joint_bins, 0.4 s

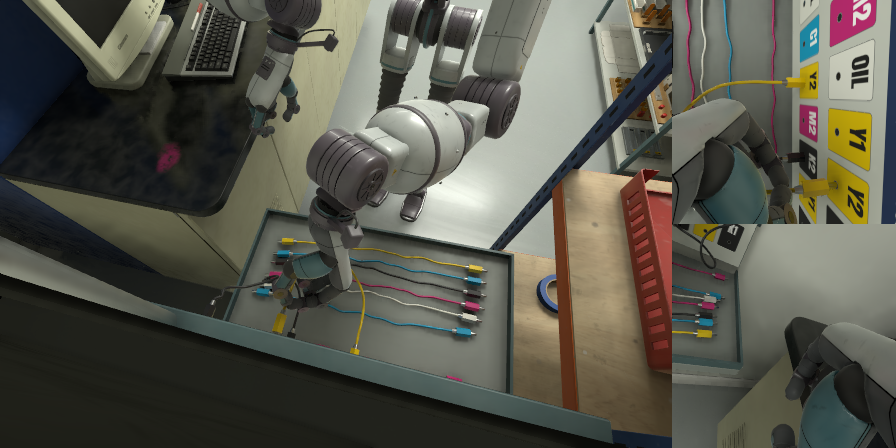R joints 67 52 -81 132 27 -94 92, 530 -160 963, 0 -3 -100, 96 -27 1, 17, tips 24 32 133, 25 84 136, 9 54 93. L joints 47 6 -17 85 13 -87 153, 884 95 1003, 77 -49 -41, 16 -48 87, 0, tips 25 -49 135, 28 -66 136, 9 -56 78. Torso joints 555. Base. Camera 947 270 1539, -38 -28 -88, -48 88 -7

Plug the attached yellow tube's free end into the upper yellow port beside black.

128 128 128 128 128 128 128 37 128 128 128 128 128 128 128 128 128 129 128 128 126 128 129 127 0 128 128 128 128 128 128 128 128 128 128 128 128 128
